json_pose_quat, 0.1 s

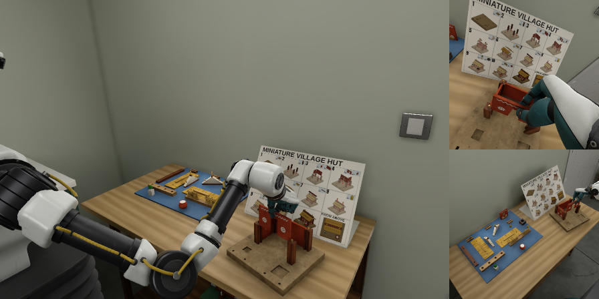R 573 -458 175, 9 26 -96, 96 -26 2, 0, tips 15 38 125, 16 55 126, 7 45 65, -10 42 57, -22 41 53. Base. Camera -127 -800 665, 75 57 -33, 59 -81 -5
{"arm": {"position": [0.573, -0.458, 0.175], "rotation": [0.075, -0.787, -0.602, -0.116], "gripper": 0.000, "thumb": [0.015, 0.038, 0.125], "index": [0.016, 0.055, 0.126], "middle": [0.007, 0.045, 0.065], "ring": [-0.010, 0.042, 0.057], "little": [-0.022, 0.041, 0.053]}, "base": [0.000, 0.000, 0.000]}

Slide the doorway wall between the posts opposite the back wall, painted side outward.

{"arm": {"position": [0.574, -0.458, 0.171], "thumb": [0.016, 0.045, 0.122], "index": [0.018, 0.046, 0.123], "ring": [-0.011, 0.042, 0.058], "little": [-0.021, 0.041, 0.053]}, "base": [0.000, 0.000, -0.001]}
